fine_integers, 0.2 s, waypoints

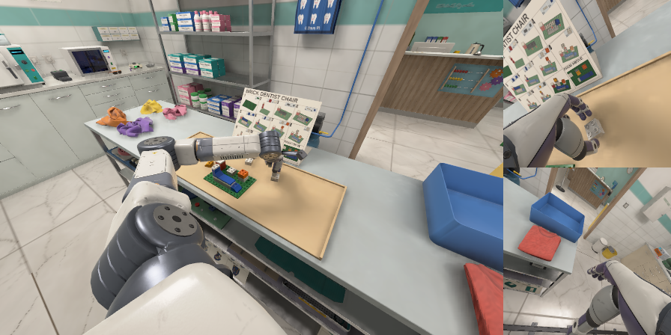R 351 -485 308, 0 0 -100, 100 0 0, 96, tips 15 -12 123, 21 106 124, 4 106 125, -13 107 122, -28 104 102. L 523 434 42, 0 0 -100, -84 -55 0, 44, tips 15 -18 124, 24 -76 125, 7 -76 126, -10 -40 66, -21 -39 59. Base. Head 52 39. Camera 103 68 518, 48 61 -63, 78 -62 0
35115,-48539,30765,-22202,-22221,-14,9600,1492,-1203,12306,2112,10565,12424,394,10633,12532,-1256,10668,12163,-2814,10436,10223,52251,43382,4215,27618,-14886,-2,4350,1507,-1781,12412,2391,-7633,12542,665,-7629,12551,-1021,-4007,6587,-2110,-3946,5934,0,0,0,9013,6818

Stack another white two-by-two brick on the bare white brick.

35089,-48576,30753,-22202,-22222,-16,9600,1492,-1200,12307,2112,10562,12425,393,10631,12533,-1256,10666,12164,-2814,10434,10224,52251,43384,3115,27601,-14938,-12,4347,1516,-1765,12408,2394,-7645,12542,668,-7642,12552,-1031,-4024,6547,-2097,-3959,5894,3,-13,3,9010,6817
